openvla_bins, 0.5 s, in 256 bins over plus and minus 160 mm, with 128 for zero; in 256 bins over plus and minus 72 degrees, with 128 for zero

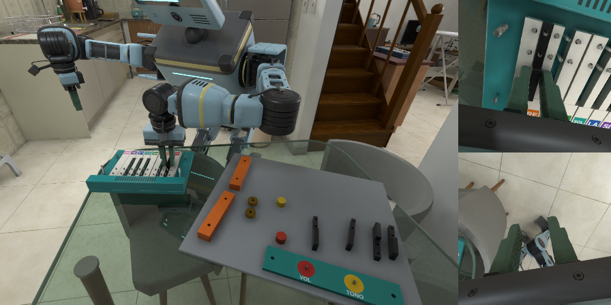R -555 -174 863, -2 83 56, -61 -45 65, 32. L -190 29 741, -4 83 56, -100 -3 -2, 13. Base. Camera 479, 2 -83 -55

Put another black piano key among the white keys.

128 128 128 128 128 128 74 167 114 97 128 131 130 47 128 128 128
